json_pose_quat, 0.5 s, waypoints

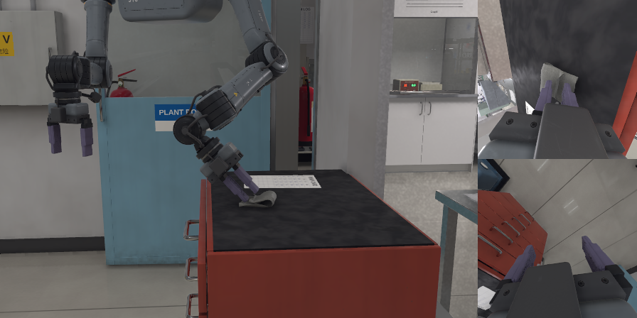R 463 -18 1039, 0 0 -100, 0 -100 0, 94. L 378 449 954, -18 66 -73, 19 -70 -68, 23. Camera 1430 902 1271, -89 -41 -20, -41 91 -1
{"right": {"position": [0.463, -0.018, 1.039], "rotation": [0.000, 1.000, 0.000, 0.000], "gripper": 0.094}, "left": {"position": [0.378, 0.449, 0.954], "rotation": [0.364, -0.922, -0.124, 0.048], "gripper": 0.023}}

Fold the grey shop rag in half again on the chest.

{"right": {"position": [0.463, -0.019, 1.038], "rotation": [0.000, 1.000, -0.001, 0.000]}, "left": {"position": [0.388, 0.434, 0.985], "rotation": [0.310, -0.941, -0.127, 0.040]}}
